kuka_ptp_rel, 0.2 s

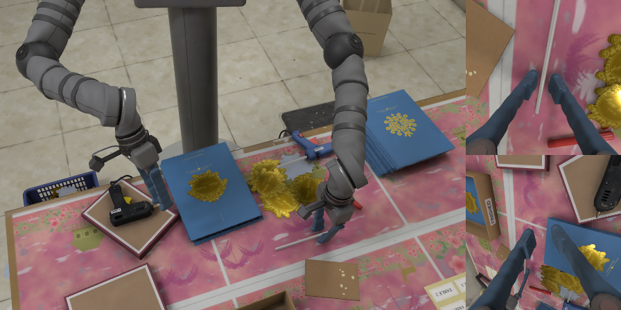R joints 60 24 -57 86 -152 96 75, 659 -70 167, 33 28 -90, -74 -51 -43, 26. L joints 62 27 -62 43 -143 95 -90, 674 322 15, 2 -7 -100, -96 -29 0, 18. Camera 1278 51 1109, -62 4 -78, 5 100 1

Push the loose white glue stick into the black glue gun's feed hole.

R: PTP_REL {A1 -0.01, A2 0.04, A3 0.00, A4 0.10, A5 -0.01, A6 0.02, A7 0.03}
L: PTP_REL {A1 -0.01, A2 0.07, A3 -0.06, A4 0.26, A5 -0.09, A6 0.08, A7 0.20}
L: GRIP(12.5)
